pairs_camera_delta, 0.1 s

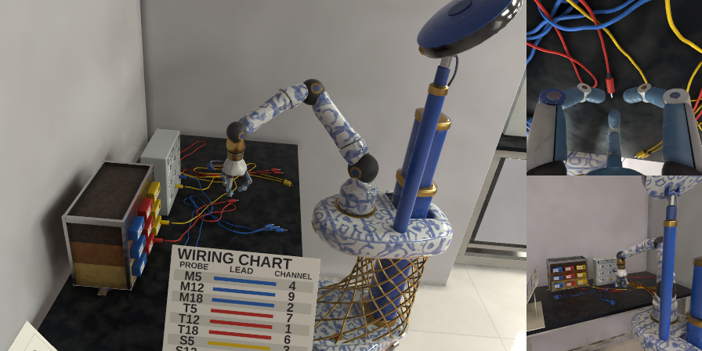R -115 61 1756, -9 85 52, 27 -48 83, 30, tips 0 -23 133, 20 11 133, -20 12 133. Base. Camera 990, 7 -86 -50

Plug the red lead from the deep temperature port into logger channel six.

position x=-2 y=+11 z=-3 rotation rx=-1.3 ry=+11.3 rz=+6.6 grip=+1 index index_x=+0 index_y=+0 index_z=+0 middle middle_x=+0 middle_y=+0 middle_z=+0 | base forward=+0 left=+0 turn_left=+0.0
